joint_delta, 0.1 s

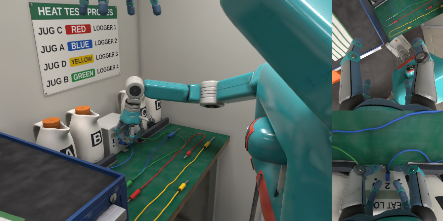R joints 44 52 -28 79 56 -91 -9, 553 -429 77, 18 -5 -98, 86 49 13, 43, tips 0 -29 123, 28 0 123, 0 28 123, -28 0 123. L joints 145 8 -114 21 -24 116 -45, 417 -37 543, 0 0 -100, 0 -100 0, 126, tips 0 73 123, 73 0 123, 0 -73 123, -73 0 123. Torso joints 412. Base. Camera 230 468 532, 18 -92 -34, -98 -19 0

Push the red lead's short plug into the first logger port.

R511525493539533438459501t500500500i501500500m500501500r499500500 B500500500
